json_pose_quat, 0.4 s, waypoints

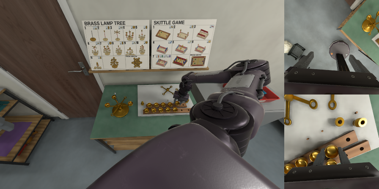R 294 -595 61, 0 0 -100, -85 -52 0, 39. L 416 231 503, 0 0 -100, 0 -100 0, 110. Base. Head -39 50. Camera 115 -51 752, 50 -40 -77, -62 -78 0
{"right": {"position": [0.294, -0.595, 0.061], "rotation": [0.001, -0.872, 0.490, 0.000], "gripper": 0.039}, "left": {"position": [0.416, 0.231, 0.503], "rotation": [0.001, -1.000, 0.000, 0.001], "gripper": 0.110}, "base": [0.000, 0.000, 0.000], "head": [-0.674, 0.872]}

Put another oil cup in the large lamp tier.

{"right": {"position": [0.321, -0.533, 0.100], "rotation": [0.002, -0.901, 0.433, 0.000], "gripper": 0.000}, "left": {"position": [0.415, 0.231, 0.503]}}
